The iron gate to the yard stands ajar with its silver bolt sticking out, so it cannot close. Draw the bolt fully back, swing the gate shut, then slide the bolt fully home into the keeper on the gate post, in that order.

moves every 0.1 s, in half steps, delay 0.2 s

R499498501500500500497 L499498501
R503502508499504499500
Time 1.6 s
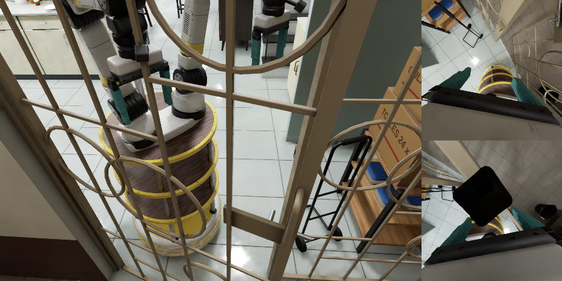C541 R459596387500600500424500435110e406549455 L546599457500600500424500435110e490549524

R512508519494512497491 L503500500
R526516528490520493500 L506500500
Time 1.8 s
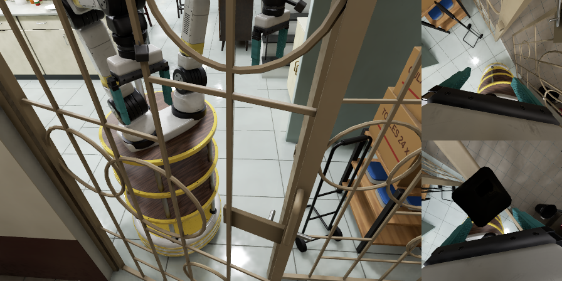C541 R459596387500600500423500436110e406549455 L546599457500600500424500435110e490549524

R541526532487524491481 L511500499
R558540528485528492500 L513500498
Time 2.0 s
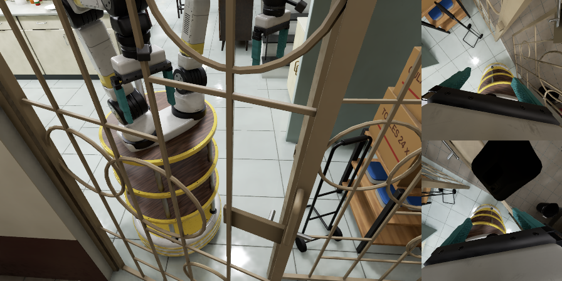C541 R461598390501600497420499440109e405549457 L546599457500600500424500435110e491549523

R575550522485530492491 L515500495
R583556510487530491500 L518498495
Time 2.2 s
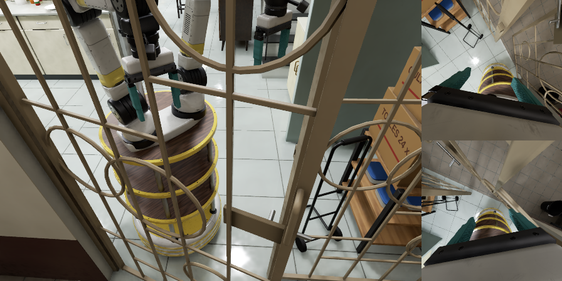C541 R464600392503600493416499447091e403549460 L547599457500600500424500435110e491549523

R584558500485530489490 L517498496
R582560490485530489500 L515498495
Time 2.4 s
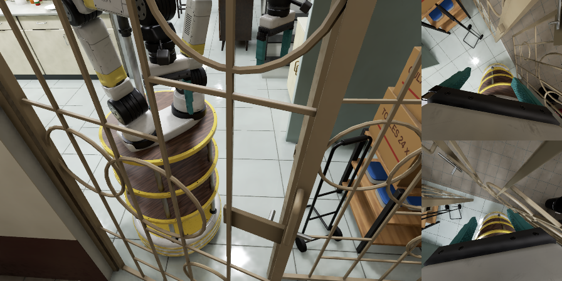C541 R473606394505599487410499457082e403549461 L549600456500600500424500435110e493550521

R583560483485528489491 L515498495
R581558476484528491500 L515500495
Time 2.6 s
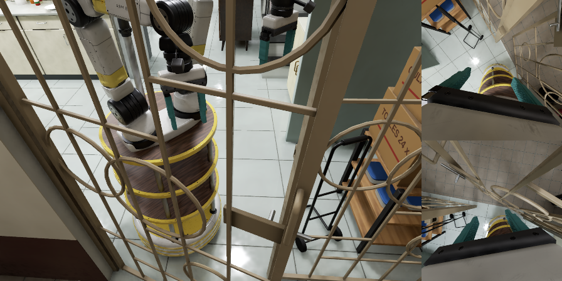C541 R483613394506598481405500468072e406549458 L551599455500600500424500435110e494550520

R579558472484530491490 L514500496
R578558468485530489500 L511498497
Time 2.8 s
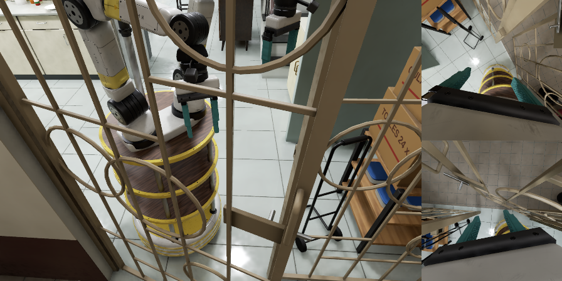C541 R494621391507596473402502481063e411549455 L554599454500600500424500435110e495550518

R576558463485530489493 L510498498
R576558461484530491500 L507498498
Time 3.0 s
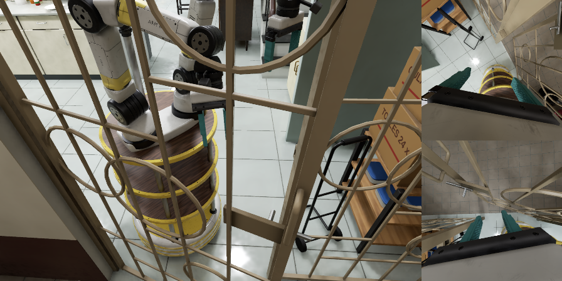C541 R503628388506594467400504493053e418550450 L555600454500600500424500435110e496551517

R574558459484530491500 L503500500
R571560457484530491500 L501500501
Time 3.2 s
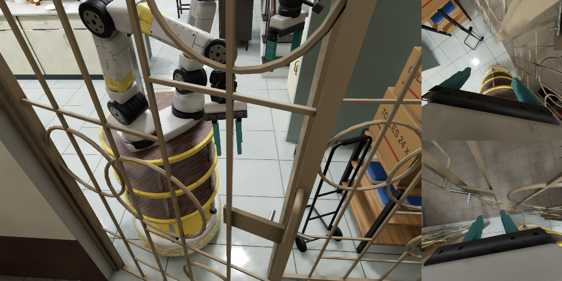C541 R512635384505592461400507504046e427552445 L557599453500600500424500435110e497551516

R568560451484530491500
R563558451484530491500
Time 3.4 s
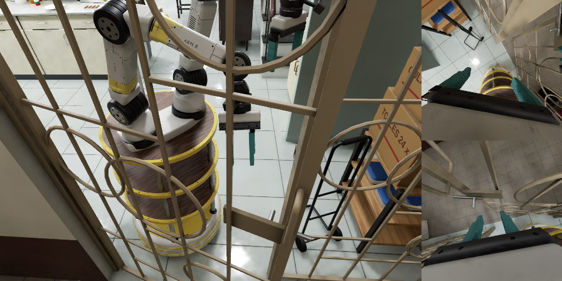C541 R521642379503589455402511515046e436555441 L557600453500600500424500435110e498551515

R556554453484530491500
R547548456484526491500
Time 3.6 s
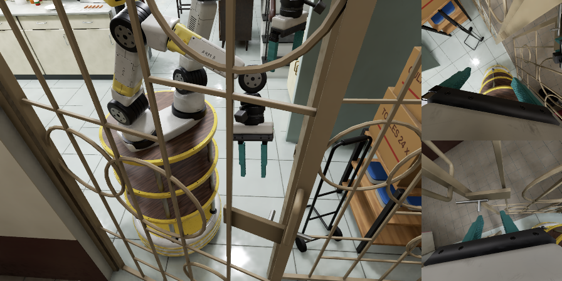C541 R527647376501587452404514523046e447560438 L558600453500600500424500435110e498551515

R535542461487520494500
R522532469493512496500
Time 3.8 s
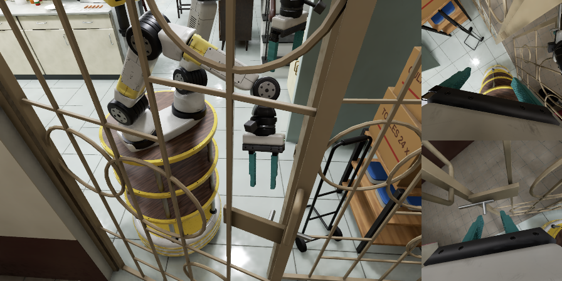C541 R535655369497584446408520535046e457565436 L558600453500600500424500435110e498551515

R511524475
R502516486
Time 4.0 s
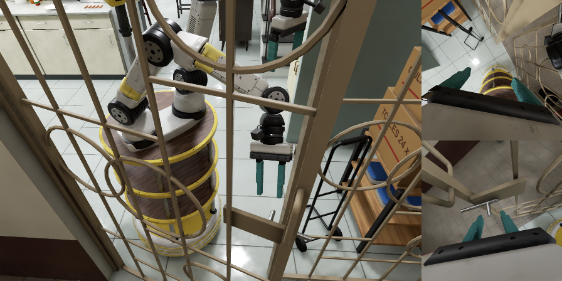C541 R539659366495582443411523540046e464570435 L558600453500600500424500435110e498551516

R497506494499500499500
hold
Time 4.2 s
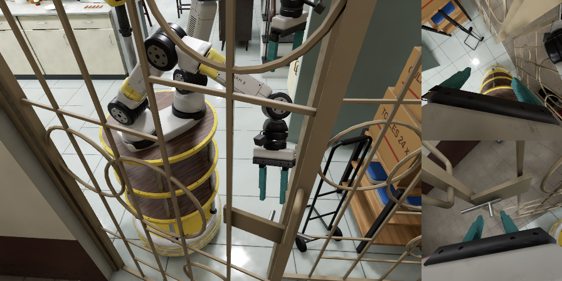C541 R540661364495582442412523541046e467573434 L558600453500600500424500435110e498551516

L497498500
R497498500
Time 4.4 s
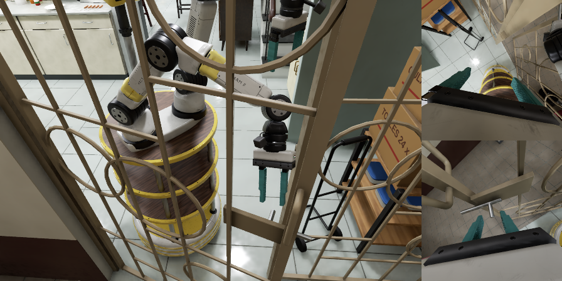C541 R540662363495581442412524541046e467573434 L557600453500600500424500435110e498551516

hold
L496498502
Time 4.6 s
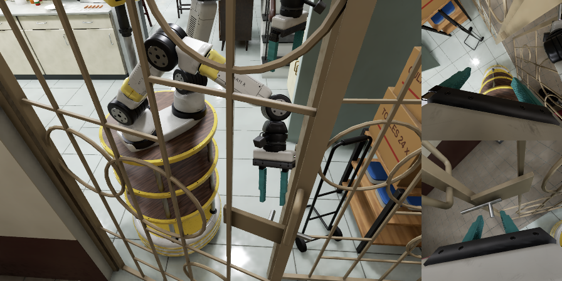C541 R540662363495581442412524541046e467573434 L558599453500600500424500435110e498551515

R496496502 L493496502
hold
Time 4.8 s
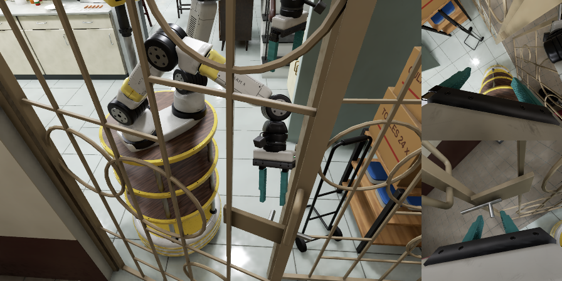C541 R540662363495581442412524541046e467573434 L558600453500600500424500435110e498551515

hold
hold
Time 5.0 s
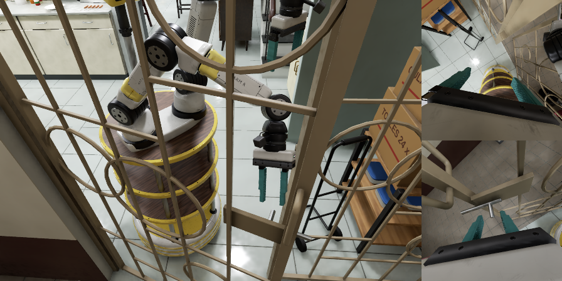C541 R540662363495581442412524541046e467573434 L557599453500600500424500435110e498551516

R496522483
R493544466
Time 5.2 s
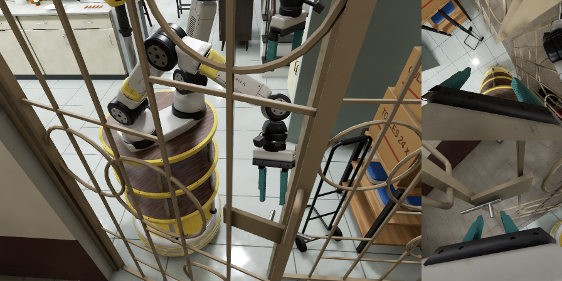C541 R540662363495581442412524541046e467573434 L557599453500600500424500435110e497551516

R492548464
R496542469500500500486
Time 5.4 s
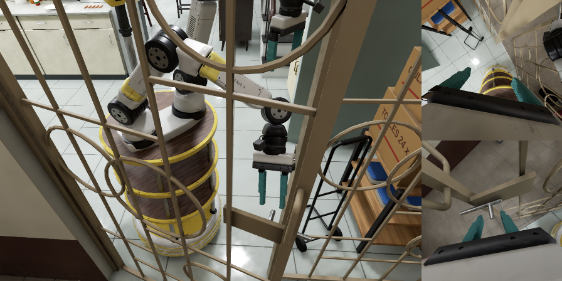C541 R540664362495581442412524541046e468574433 L557599453500600500424500435110e497551516

R496532478
R495520485
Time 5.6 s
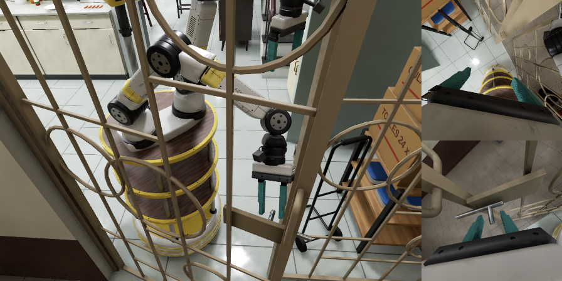C541 R539671356495581442412524541046e470577431 L557599453500600500424500435110e497551516

R498510493
hold
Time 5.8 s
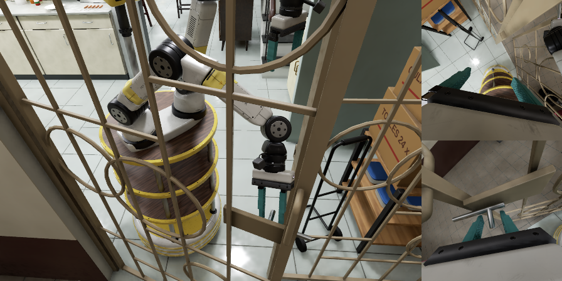C541 R539674354495581442412524541035e471579429 L557599453500600500424500435110e497551516

hold
R496498502500500500468
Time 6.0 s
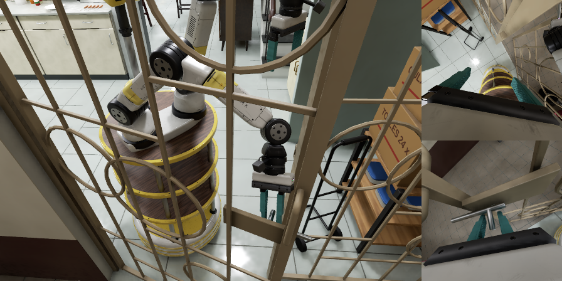C541 R539675353495581442412524541032e471580428 L557599453500600500424500435110e497551516

hold
hold
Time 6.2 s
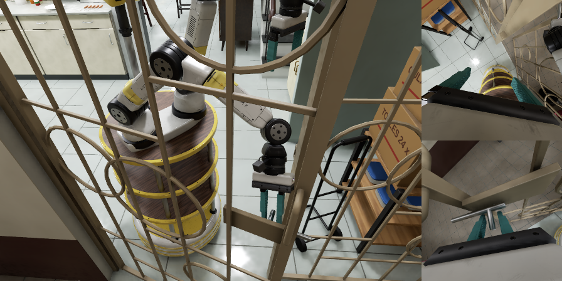C541 R539675353495581442412524541032e472580428 L557599453500600500424500435110e497551516

hold
hold
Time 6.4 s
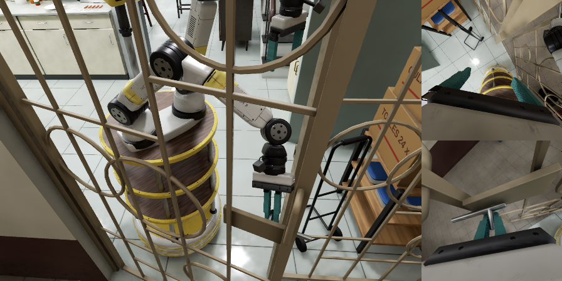C541 R539675353495581442412524541013e472580428 L557599453500600500424500435110e497551516

hold
R485498508
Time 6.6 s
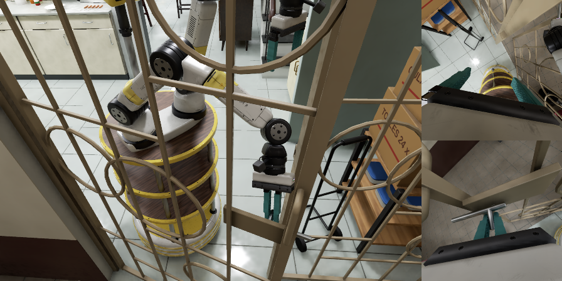C541 R539675353495581442412524541013e472580428 L557599453500600500424500435110e497551516

R472498513
R456498519e475478501
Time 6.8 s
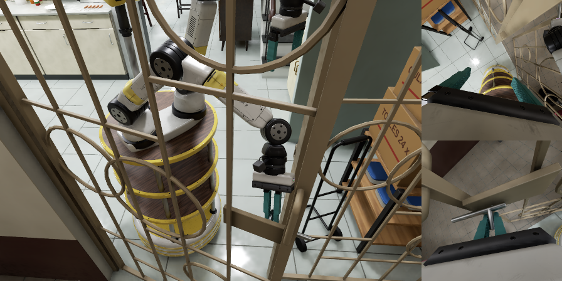C541 R539675353495581442412524541013e472580428 L557599453500600500424500435110e497551516

R444498520
R443498521
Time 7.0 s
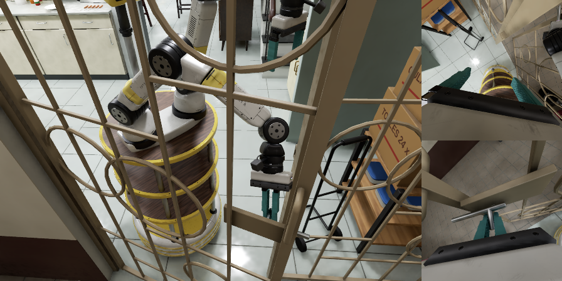C541 R538675354496581442412524540013e470578429 L557599453500600500424500435110e497551516

R446498518
R455498514
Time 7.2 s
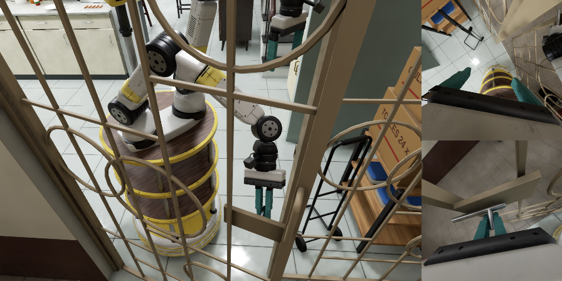C541 R532675357496581442412525540013e467575430 L557599453500600500424500435110e497551516

R465498509
R475498507
